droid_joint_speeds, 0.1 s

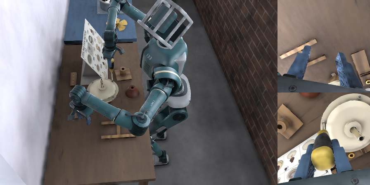R joints 119 25 -100 115 -66 82 104, 345 -46 260, 1 0 -100, 31 95 1, 29. L joints 111 66 -96 92 -80 103 81, 455 391 281, 0 -1 -100, 81 -58 1, 46. Torso joints 351. Base. Camera 221 1126 1371, -3 -64 -76, -100 1 3

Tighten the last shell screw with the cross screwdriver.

[0.05, 0.06, 0.04, 0.00, 0.07, 0.04, 0.14, 1.00, 0.01, 0.01, 0.00, 0.01, 0.00, 0.00, 0.01, 0.58, 0.000, 0.000, 0.000, 0.00]
